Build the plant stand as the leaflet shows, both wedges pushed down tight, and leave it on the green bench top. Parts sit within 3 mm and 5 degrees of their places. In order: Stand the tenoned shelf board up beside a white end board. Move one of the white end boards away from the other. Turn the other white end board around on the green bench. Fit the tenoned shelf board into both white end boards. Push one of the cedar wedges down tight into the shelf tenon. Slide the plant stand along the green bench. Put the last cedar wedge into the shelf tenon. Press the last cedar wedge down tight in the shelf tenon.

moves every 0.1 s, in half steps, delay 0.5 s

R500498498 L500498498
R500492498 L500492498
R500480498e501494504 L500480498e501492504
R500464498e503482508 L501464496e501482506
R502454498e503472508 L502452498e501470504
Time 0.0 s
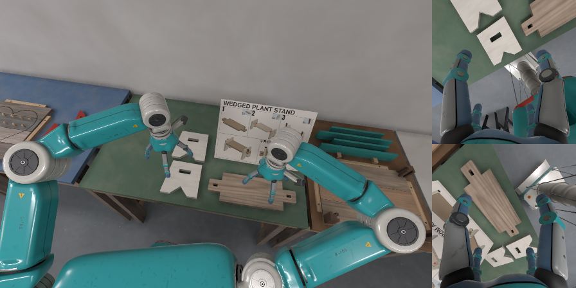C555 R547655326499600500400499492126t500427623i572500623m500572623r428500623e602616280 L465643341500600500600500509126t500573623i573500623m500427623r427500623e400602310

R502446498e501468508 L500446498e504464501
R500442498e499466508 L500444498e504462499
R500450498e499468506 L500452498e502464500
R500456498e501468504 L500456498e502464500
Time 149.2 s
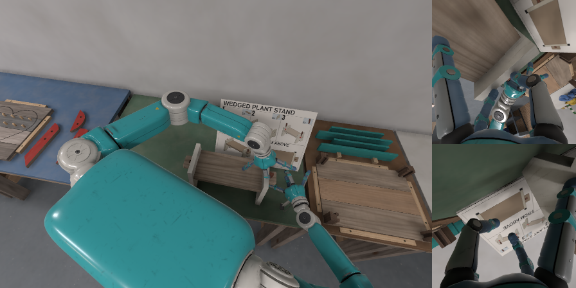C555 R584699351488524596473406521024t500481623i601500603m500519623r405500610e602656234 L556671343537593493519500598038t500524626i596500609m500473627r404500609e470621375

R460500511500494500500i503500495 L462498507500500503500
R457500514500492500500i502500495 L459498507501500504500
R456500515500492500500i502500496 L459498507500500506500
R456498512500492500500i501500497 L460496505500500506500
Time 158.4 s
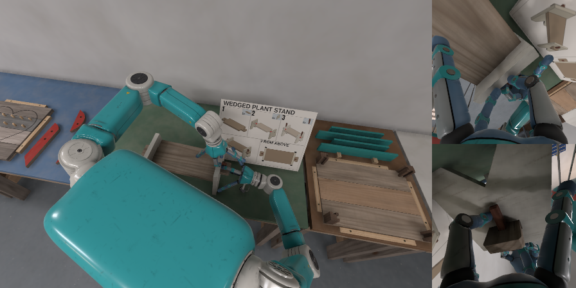C555 R514691354405494531494408462055t500466623i596500609m500535623r405500610e575685266 L510673355522597497522498598020t500517623i596500608m500483623r404500609e437619396

hold
hold
Lm500499502
Rt500499500
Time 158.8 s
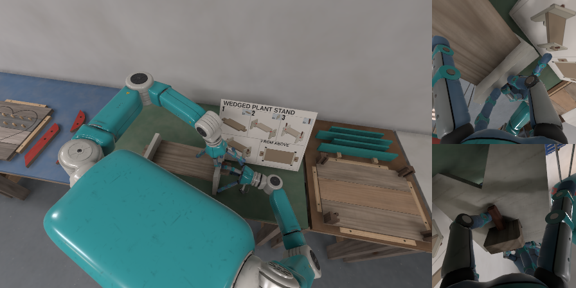C555 R514691354405495531495405469056t500466623i596500609m500535623r405500610e575685266 L510673355522597497522498598020t500517623i596500608m500483622r404500609e437619396

Rm500499500
Lt500499501m500499503
R499498501496498501500
R499498501494498503500 L499522499m500498503
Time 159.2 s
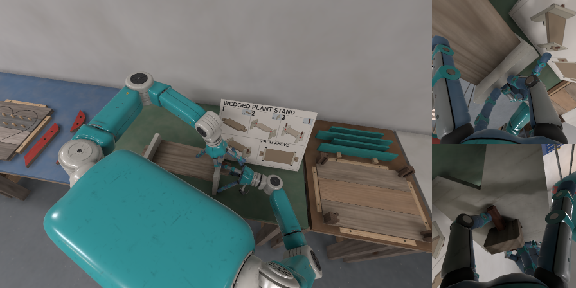C555 R514691354405496532495404471056t500466623i596500609m500535623r405500610e576685266 L510673355522597497522498598020t500517623i596500608m500483622r404500609e437619396

R499498501491500503500t500499500 L499524499t500498500
R499498501489500503500 L499526499
R499498501489500503500
R499498501487500504500
Rt500501500 Lm500496503
hold
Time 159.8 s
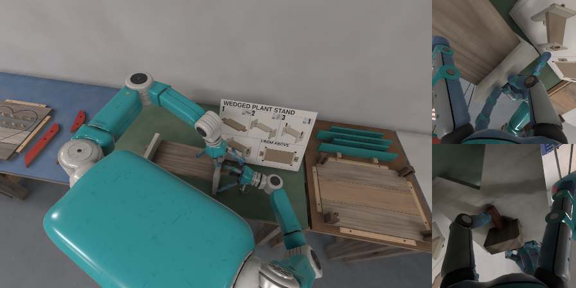C555 R514691354405496531495404472056t500465623i596500609m500535623r405500610e576684266 L510672355523597497522498598020t500517624i596500608m500484623r404500609e437619396

Rt500502500
Rm500500501
hold
Rt500503500 Lt500497499
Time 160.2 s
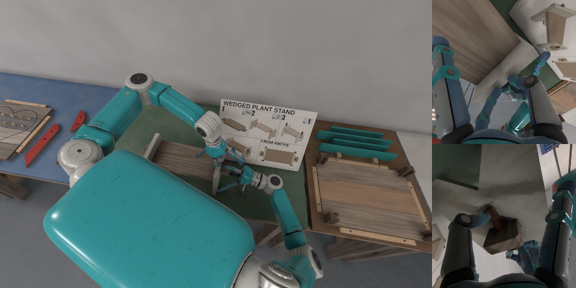C555 R514691354405496531495403474057t500464624i596500609m500534623r405500610e576684266 L510672355523597497522498598019t500517624i596500608m500484623r404500609e437619396

Lm500495502
R499500501487502504500
R497500503483502505500t500504499 L499528501m500494503
R497498503480500505500
R497498503479500507500 L499528499t500499500
R497498503476500507500
R499498501476502507500 Lm500495504
R499500501474502508500t500505498
Rt500506498 Lm500494504
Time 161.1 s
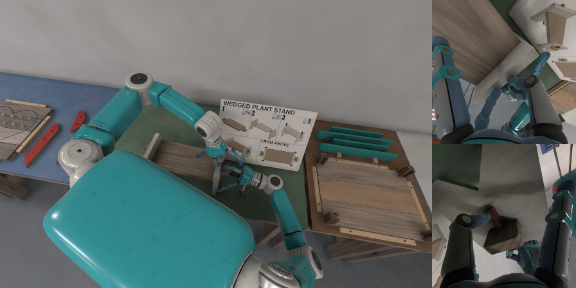C555 R514691354405496531495403475057t500464624i596500609m500535623r405500610e576684266 L510673355523597497522498597019t500516623i596500608m500484622r404500609e436619396

Lt500499501
Rt500507499
Rt500507498 Lm500493505
hold
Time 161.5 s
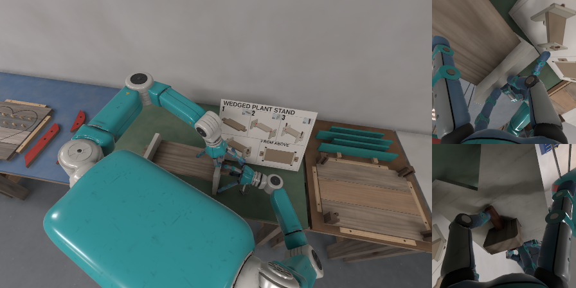C555 R514691354405497531496403476058t500463624i596500609m500535623r405500610e576684266 L510673355523597497522498597019t500516623i596500608m500484622r404500609e437619396

Rt500508498 Lt500500501
R499500501477502505500
R499500501487502504500 L497528500
R499498501497502503500t500508498e503498500 L497524500m500492505
R499498501506500500500 L497518500
R499498501514500497500 L499512499
R499498501518500496500m500499500 L499504501m500491504
R504498499518500496500t500502500m500499500 L499492501
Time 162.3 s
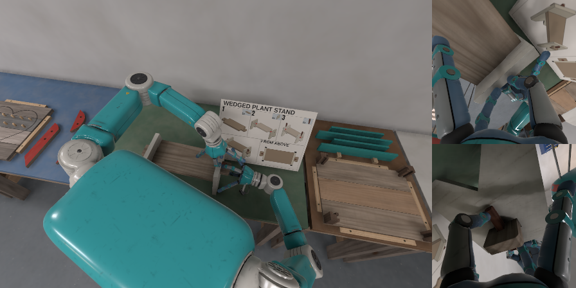C555 R514691354405496531496403475058t500464623i596500609m500535623r405500610e576684266 L510673355523597497522498597019t500516623i596500608m500484623r404500609e437619396

R520498495516500496500t500498501 L500472500t500500499
R537498492510500496500t500495502 L500452497t500501499
R552500488504500499500t500495501 L500444497m500503498
R551498489t500496501 L499454499m500506496
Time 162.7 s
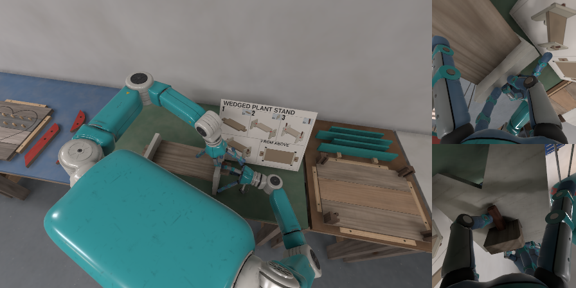C555 R514691354405494531494407464051t500470622i596500609m500535624r405500610e575685267 L509672355522597496522499597018t500516624i596500608m500485624r404500609e437619396

R527498493t500498500 L500474500
R509498497 Lm500504498
hold
R499498499 Lm500501500
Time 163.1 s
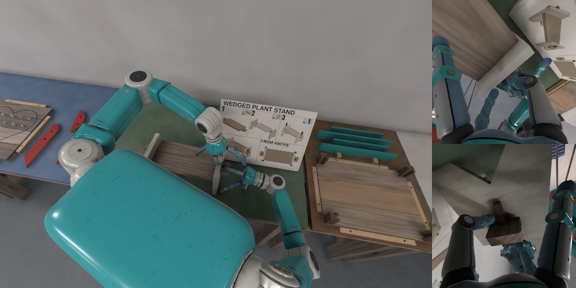C555 R519691353405494530492411455053t500468623i596500609m500534624r405500610e576685265 L509666355522598496522499598027t500516623i596500608m500476627r404500609e437614396

hold
hold
hold
L500498497
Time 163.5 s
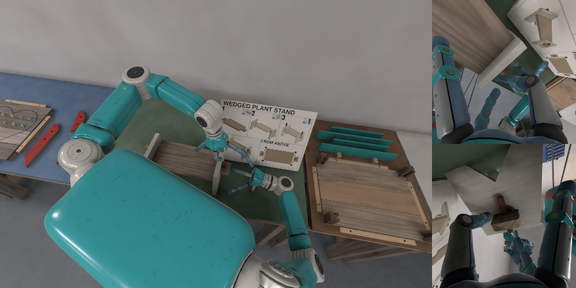C555 R525691352405493530492411455055t500466623i596500609m500534624r405500610e577684264 L509661355522598496522499598021t500517623i596500608m500483623r404500609e437612396

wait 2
R499488490506496492500t500502500i501500499m500496499e517488500 L487502504500510500500
R497478480510492482500t500511500m500488499 L473508510501522501500
R499470473513488476500t500512500m500487500 L462510515501530501500
R499466467516484473500t500512500i501500499m500488500 L457512516500534503500
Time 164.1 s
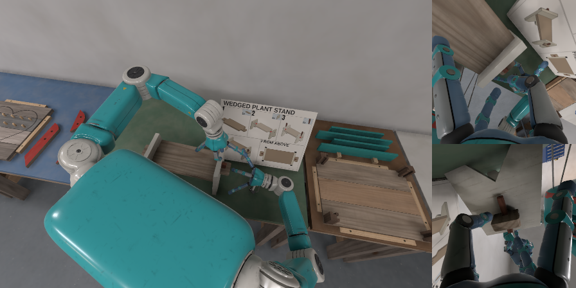C555 R525691352405493530492411455055t500465623i596500609m500534624r405500610e577684264 L510661355521598496522499598020t500517623i596500608m500483623r404500609e437612396

R499464467517484472500t500504499m500497499 L455512516501536504500
R498464466517484472500t500511495i499500500m500485493r501500500 L456512518503538503500
R499466465516484470500t500504500i501500499m500497500r499500499 L455512516501538501500
R499466465517484469500t500509497i500500499m500487495r500500499 L453512518501536501500
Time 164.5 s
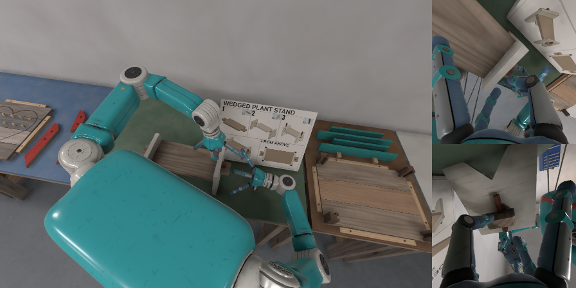C555 R524687349403502525485415449039t500474623i595500609m500526623r405500610e582680263 L505663357520598494535498594020t500517623i596500608m500483623r404500609e432614397

R496464467519486471500t500513493i499500501m500480488r501500501 L453514518503536503500
R496464470517486472500t500499501i503500497m500500501r497500497e532456505 L456514518501538504500
R495470477517484472500t500503499i502500498m500495498r498500498 L459514515501536504500
R492474486517484472500t500492506i504500496m500513508r496500496 L462516515501532501500
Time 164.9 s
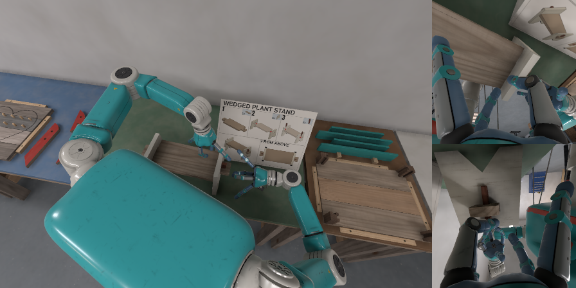C555 R525681341403521514475427437017t500484621i593500611m500515620r407500611e590673262 L495666361516598490560498580020t500517623i596500608m500483623r404500609e422616399

R486480497516484470500i502500498r498500498 L466522514501528501500
R481484510516484470500t500494503i504500496r496500496 L469528511501524501500
R479488521517484472500 L472532508501522501500
R474492528519484471500 L473532510501522501500
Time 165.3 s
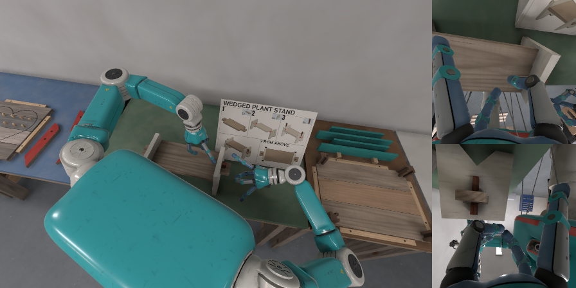C555 R524675336408538509468440426003t500490619i592500612m500506617r408500612e595666262 L487669364511599488577499563020t500517623i596500608m500483623r404500609e415617399

R473494532519486471500 L473532510501522501500
R473496535516486470500 L476528510501520501500
R473496535516486470500 L484516504501512501500
R471496534519486471500
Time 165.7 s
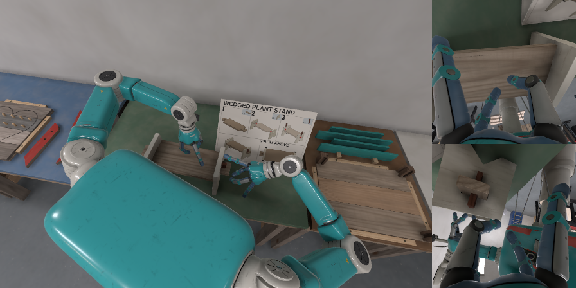C555 R521672337419558504467460415019t500483623i592500612m500516623r408500612e598657273 L479676368507599487590499545020t500517623i596500608m500483623r404500609e407621399

R471496534519484471500
R473496532517484472500
R476496529514488475500
R481496521512492480500
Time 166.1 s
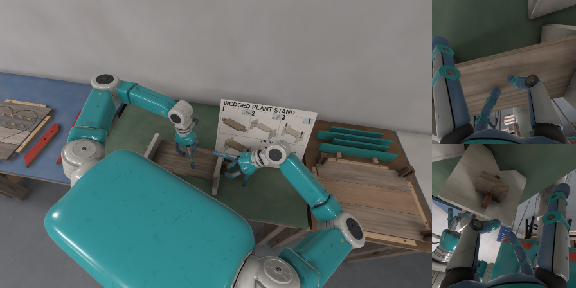C555 R515672345433574504470478407020t500483623i592500612m500516623r408500612e594651287 L474682370504599487595500532020t500517623i596500608m500483623r404500609e403623399

R491498511509494489500
R497498503
R499498499500500500500
hold
